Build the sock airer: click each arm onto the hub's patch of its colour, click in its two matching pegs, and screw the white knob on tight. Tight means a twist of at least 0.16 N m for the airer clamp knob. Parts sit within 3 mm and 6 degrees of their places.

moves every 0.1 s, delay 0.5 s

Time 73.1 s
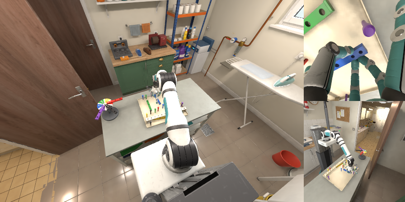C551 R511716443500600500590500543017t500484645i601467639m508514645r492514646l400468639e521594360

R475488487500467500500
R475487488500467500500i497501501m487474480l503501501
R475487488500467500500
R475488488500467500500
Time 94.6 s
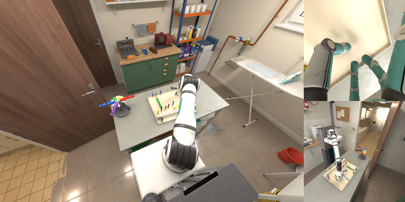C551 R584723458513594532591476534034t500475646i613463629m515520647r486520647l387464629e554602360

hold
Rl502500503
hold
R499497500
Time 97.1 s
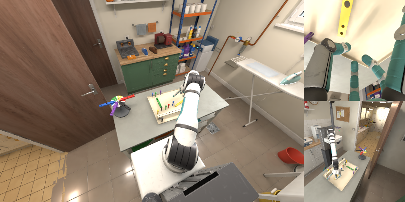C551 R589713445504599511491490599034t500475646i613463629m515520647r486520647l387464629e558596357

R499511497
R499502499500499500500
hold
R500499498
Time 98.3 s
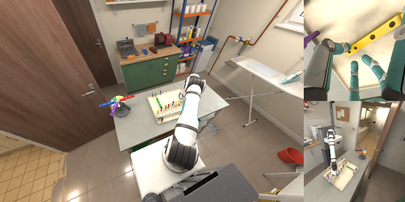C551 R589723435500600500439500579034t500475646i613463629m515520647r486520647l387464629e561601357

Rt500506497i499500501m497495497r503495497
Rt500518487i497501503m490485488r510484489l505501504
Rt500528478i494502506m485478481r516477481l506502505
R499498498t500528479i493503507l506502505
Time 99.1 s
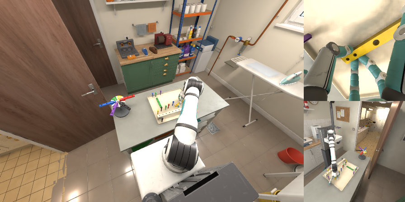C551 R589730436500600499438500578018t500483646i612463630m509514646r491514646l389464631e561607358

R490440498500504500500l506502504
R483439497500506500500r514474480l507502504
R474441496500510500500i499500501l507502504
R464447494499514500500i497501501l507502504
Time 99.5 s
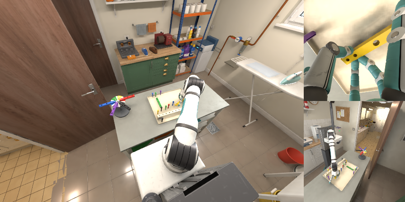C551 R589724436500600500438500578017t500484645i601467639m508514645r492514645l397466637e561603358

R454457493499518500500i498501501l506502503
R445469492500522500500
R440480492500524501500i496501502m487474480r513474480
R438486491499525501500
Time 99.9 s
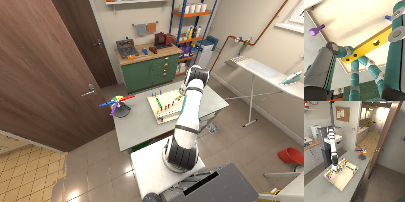C551 R583698435500600501444499583017t500484645i599468640m508514645r492514645l404469642e557584353

R437490491499526501500
R436493491500526500500i496501502
R436495491500526500500
R436495491500526501500
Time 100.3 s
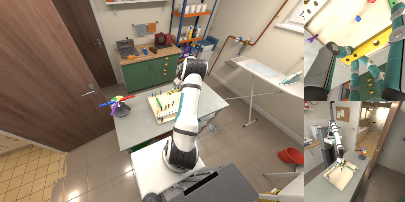C551 R562682433501600501471500596017t500484645i597469642m508514645r492514645l411471645e546569347

R437496491500526501500
R437497492500526501500
R437498491500526501500i498501500m488473480r512473480
R437498491500526500500
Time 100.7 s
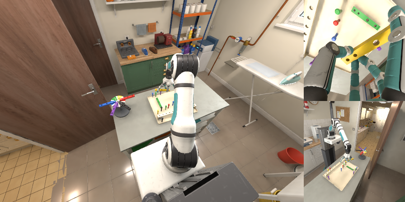C551 R535678429501600500509500600017t500484645i592470644m508514645r492514645l411471645e534562343

R437498491500526500500
R437499492500526501500
R437500491500526501500
R437499491501526501500
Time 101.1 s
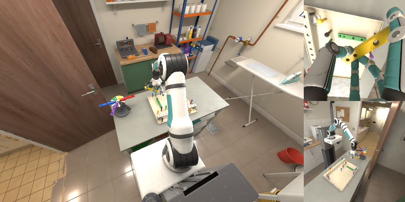C551 R507677426500600500547500588017t500484645i591471645m508514645r492514645l411471645e522560341

R437499491501526501500
R438499492500526501500
R438500492500526501500t500531475m488473480r511473480
R438500492500526500500
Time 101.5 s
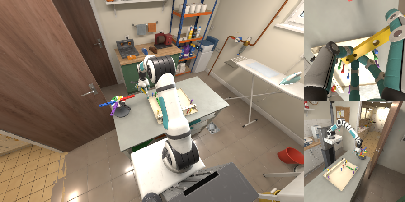C551 R479677423501600499577500564017t500484645i589471645m509514645r492514645l411471645e510563340

R442500492500525500500
R449499492500522501500
R463499494501516501500
R476499496501511501500
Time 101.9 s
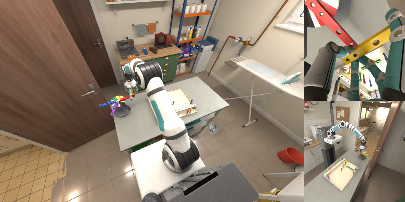C551 R450677419500600500596500529017t500484645i589471645m509514645r492514645l411471645e498568340

R489499498m489473480r510473481
hold
hold
hold
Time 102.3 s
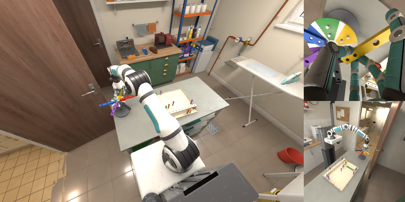C551 R426677416501600499600499495017t500483645i589471645m509513645r491513645l411471645e485580340

hold
R502498499
R503498499m490473480
hold
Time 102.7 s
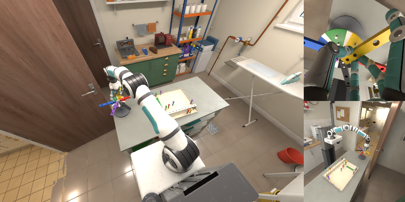C551 R421678416500600500599500488017t500483645i589471645m509513645r491513645l411471645e482583339

hold
hold
R502506499501500501500
R502514499503500501500
R502516500
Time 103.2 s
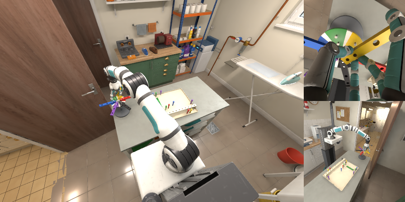C551 R422678416500600500599500488017t500483645i589471645m509513645r491513645l411471645e482583339

R501515499501500501500t500532475m491473481r509473481
R501511500
R501507500
R502503499
hold
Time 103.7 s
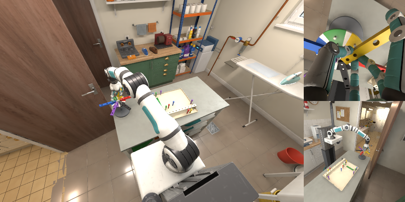C551 R422681416499600502599501488017t500483645i589471645m509513645r491513645l411471645e482583339

hold
R502504499
R502509499
R502512499
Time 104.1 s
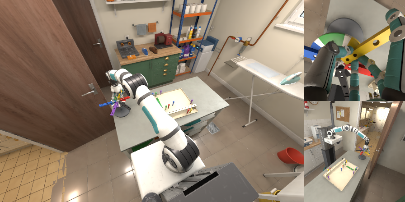C551 R422686416499600503599502488017t500483645i589471645m509513645r491513645l411471645e482585340

R502513498
R502514498m484477480r517476480
hold
hold
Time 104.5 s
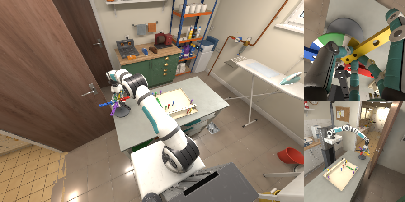C551 R422687416498600503599502488017t500483645i589471645m509513645r491513645l411471645e482585340

hold
R503515498
R503516498
hold
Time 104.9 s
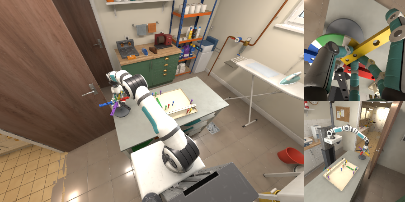C551 R421689417498600503599502488016t500483645i589471645m509513645r492513645l411471645e480587341

hold
R503512498
R502507498
R502503498
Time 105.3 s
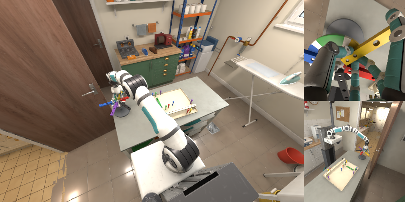C551 R421689417498600503599503488016t500484645i589471645m508514645r493514644l411471645e480587342

R502500499t500524483m488481486r511481486
R502499499t500509495m496493496r504493496
R502499499t500499500m500499500r500499500
Rm500500499r500500499
Rm500500499r500500499
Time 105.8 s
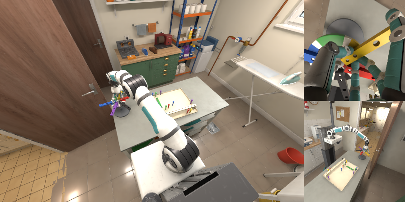C551 R421688416498600503599502488016t500484645i589471645m508514645r493514645l411471645e481586341

Rt500500499m500500499r500500499
Rt500497500i503499499m502503500r498503500l497499499
Rt500493500i510497495m505506501r495506501l490497495
Rt500492501i515495491m507506501r493507501l485495491
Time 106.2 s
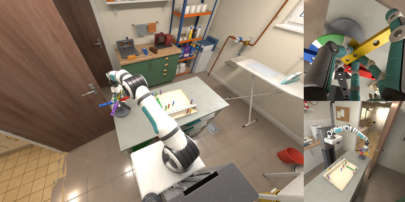C551 R421688416499600503599502488019t500482646i589471645m509515645r492515645l411471645e481586340

Rt500495501i513496492m505504501r491508502l486495491
Ri511496492r491508503l488496491
R502499498i508497494r490508504l490497492
R502498498i506498495r490508504l493498494
Ri505498497r489508504
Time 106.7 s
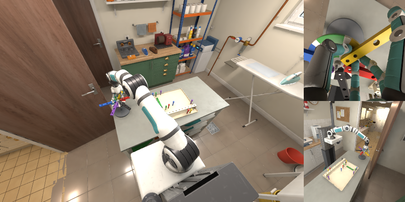C551 R421688416499600503599502488027t500477645i594470642m512519645r491517644l405469643e481586340

Ri504499497r490508504l498499498
Ri503499498m500500501r490508505
Rr490508505
R503500497r490508505
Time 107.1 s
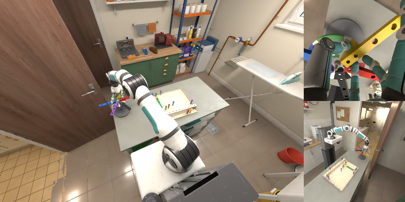C551 R421688416499600503599502488035t500473646i607465633m515521646r488519644l390465632e481586340

Rr489508504
Rr489508504
Rr489508504
R502501497
R502496497
R502492497r489509504
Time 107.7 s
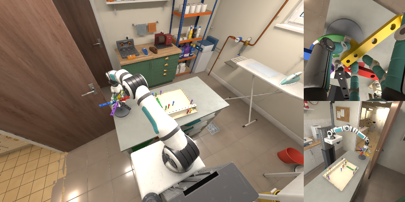C551 R421687416498600503599502488036t500473646i613463629m515522647r486521646l388463629e482585340

R502489497
R503488497t500501500m499498500r498501501
Rt500505500m497495500r506494499
R501497500499500500500r510491497
Rt500505500m497495500r508492498
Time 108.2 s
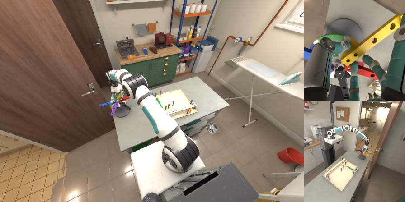C551 R421686416499600503599502488038t500473646i613463629m515521647r484522647l388463629e482585340

R501499499t500505500m496495499r506493498
R501499498500500499500t500505500m496495500r504495499
R501498497499500499500t500505500m497496500r504495500
R500499498t500505500m497496500r503496500
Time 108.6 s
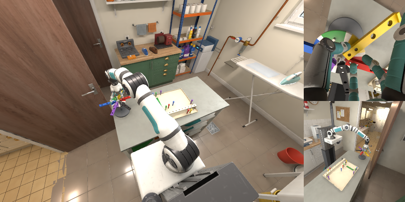C551 R422683416498600503599502488039t500474646i613463629m514520647r479525649l388463629e482583339

R501499499t500505500m497495500r503496500
R501500498t500505500m497495500r504495500
R501499498499500500500t500505500m496495500r503495500
Rt500505500m496494501r504495500
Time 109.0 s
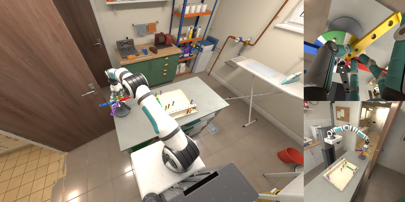C551 R422683415499600502599501488022t500481647i613463629m510514647r488516647l388463629e482584339

Rt500505500m495494501r504495499
Rt500505500r506494501
Rt500501500
Rt500510494i499500501m490489494r509491493l502501502
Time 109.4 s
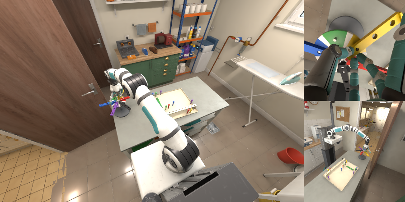C551 R421683415500600501599500488010t500487647i613463629m507509647r492511647l388463629e482584339

Rt500522484i496501503m482479485r516481483l506502505
Rt500524482i493502506m481478482r517480480
R501501498t500517489m484484488r513486488l506502505
R502506498t500510494i494502505m489491493r509492493l506502505
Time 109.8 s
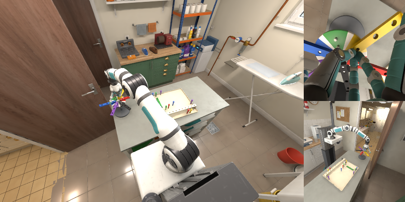C551 R421683415500600500599500488001t500492647i613463629m506505650r493507649l388463629e481585340

R502510499t500503498i494502505m494497497r505498497l506502505
R502512499t500501498i494502505m495499498r504499497l506502504
R502515498m496500499l506502504
R502515498t500502498i501500499r504499498l503501502
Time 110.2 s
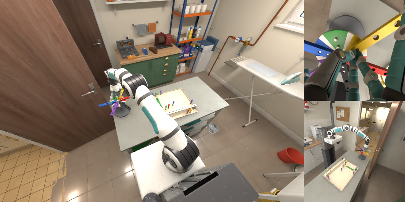C551 R421683415500600500599500488000t500495646i609465633m506502649r494504648l392465633e481585340

R501514498i504499497
Rt500503498i505498496m497502500l499500499
Rt500502498i502499498l498499499
R501513498i501500499l498499498
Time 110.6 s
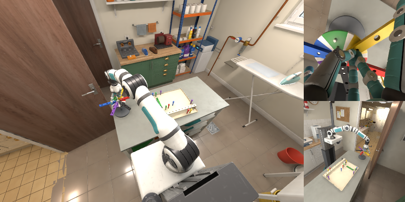C551 R421685415500600500599500488000t500492647i602467638m505502649r493504648l398467638e481586341

R502508498m497503499
R502503498i498501501m497503499r504499498l499500499
R502500499t500502498m497504499
R502495499r503499498
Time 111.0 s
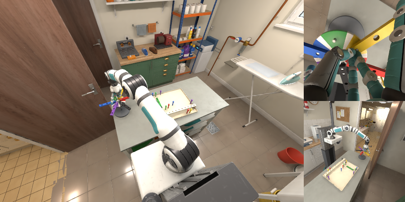C551 R420685415500600501599500488000t500491646i604466637m504501649r492504648l401468640e480586341

R504486499t500498500i503499498m499506500r502501499l496499497
R511478500500496500500t500494501i508497494m502509499r499505499l491497493
R527475502500486500500t500493502i509497492m505512500r498507500l490497492
R542477506500477500500t500496501i508497493m503508498l492497494
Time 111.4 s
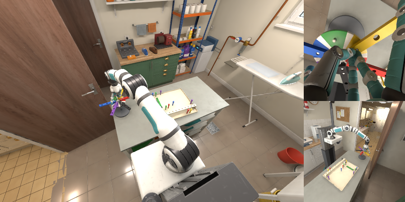C551 R421685415500600500599500488000t500490646i604466637m505501649r492504648l400467639e481586340

R553484508500471500500
R557492508500468500500t500501500m500500499r500501500l498499498
R558497508499467500500
R558502508499467500500t500502500m499498499
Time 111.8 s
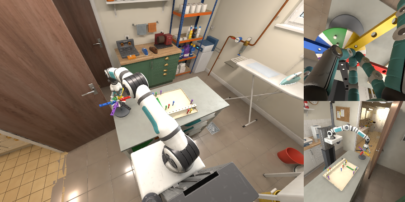C551 R423680414500600500600500490003t500489645i605466636m506506649r492505647l396466636e483582339

R558508508500467500500r501499500
R558512508500467500500m499498500
R558517508500467499500
R557522509500467499500
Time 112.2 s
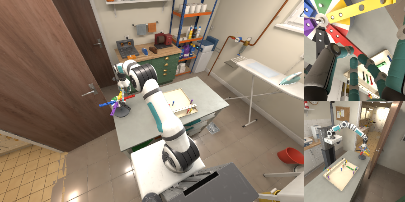C551 R444673418500600500595500531014t500485646i613463629m508514647r491511647l388463630e493570338

R556528508500468500500m500499500r501500500
R554531508500469500500t500501500
R552534507501470500500m500498499
R550536507501471500500
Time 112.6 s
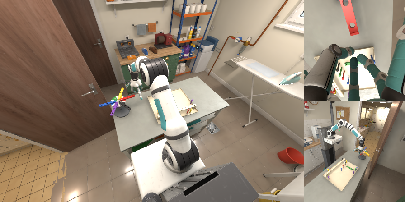C551 R468677421500600500569501573011t500487646i613463629m508512647r491510647l387463629e505564340

R549539506500472500500
R545541506500474499500
R538541505501478499500
R529538503501484500500
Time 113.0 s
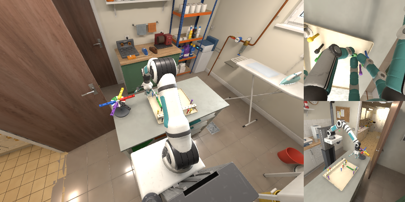C551 R493689425500600499527501596010t500487646i613463629m508511647r492510647l387463629e514567345

R517529501500491500500
R507519500500496500500
R502509500
hold
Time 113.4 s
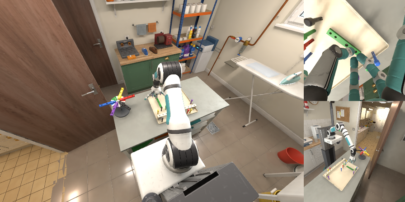C551 R513706428500600499485501599009t500488646i613463629m508510646r492510647l387463629e522576352

hold
hold
hold
hold
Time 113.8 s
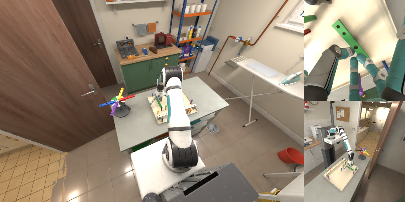C551 R522719429500600499469501595009t500488646i613463629m508510646r492510647l387463629e526585357

R499499499
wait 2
R500499499
hold
R500501499
R500508498500499500500
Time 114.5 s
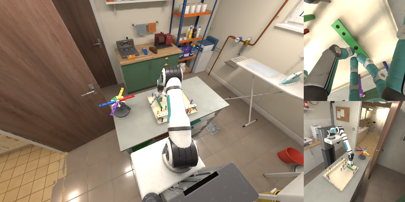C551 R522720430500600500469500595009t500488646i613463629m508510646r492510647l387463629e526585357

R501514498
R501514499
R500511499
R500508499501500500500
R500506499
R501503499
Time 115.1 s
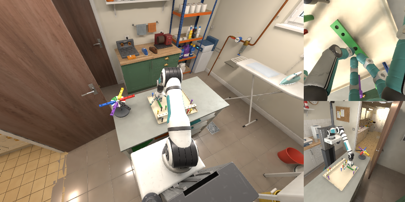C551 R521722429500600500468500595009t500488646i613463629m508510646r492510647l387463629e526586358

R502502499m499500500
R507502500r500501500
R513502502
R518502504t500500501
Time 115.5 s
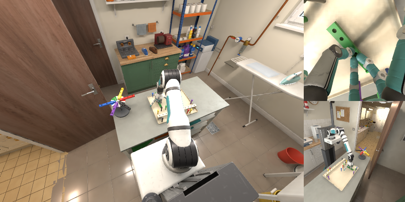C551 R521727429500600500468500595009t500488646i613463629m508510646r492510647l387463629e526590359

R521501505
R523501506t500499501m499502501
R524502507
R523502506t500497502
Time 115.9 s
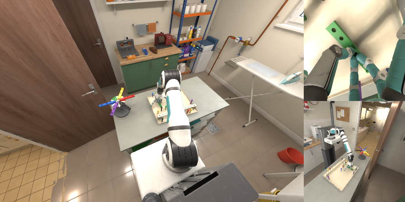C551 R522727430500600501468499595007t500488646i613463629m508509646r493509646l387463629e527591360

R521501505
R517501504t500496502m499501500r499501501
R512502502
R506502500t500495502
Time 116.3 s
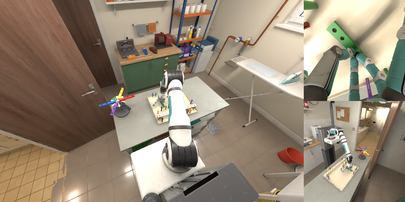C551 R530727433500600500468500595007t500490646i613463629m508509646r493509646l387463629e531593360

Rm499500500
Rr501499500
Rt500495503
R501501498t500494503
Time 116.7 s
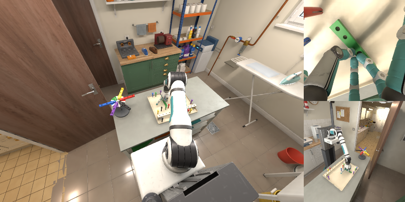C551 R539727436500600500468500595007t500490646i613463629m508510647r493510646l387463629e536595361

R501499498
R501494498t500492503m500502500r499502500
R500484498t500489502m503505500r497504500
R500473498500496500500t500491499m505507500r495507500
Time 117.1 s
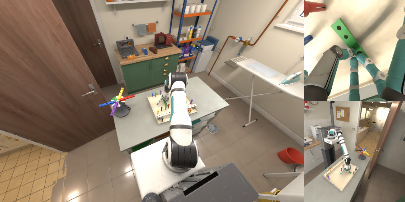C551 R540727436500600500468500595007t500489646i613463629m508509647r493510647l387463629e536595361

R500464496500486500500t500493498m507509500r494509500
R501462493500476500500
R501472491500470500500
R500485490500467500500r498502500
R500495490500465500500r499501500
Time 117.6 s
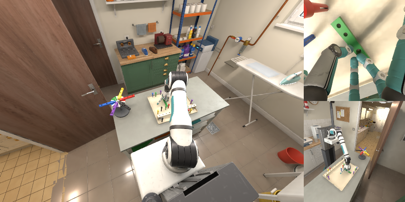C551 R540725435500600500468500595014t500482649i613463629m508511647r492511647l387463629e536593360

R500499491500465500500
R501502490500465500500
R501503490500465499500
R501504490500465499500
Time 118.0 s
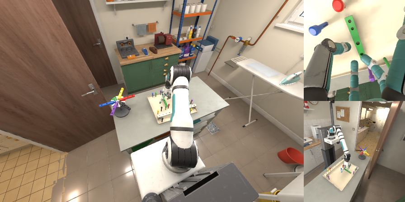C551 R540711433500600500440500580032t500475647i613463629m514519647r486519647l387463629e536581356

R500508490500466500500
R500514491500468500500
R500520491500472500500
R500522494500482500500
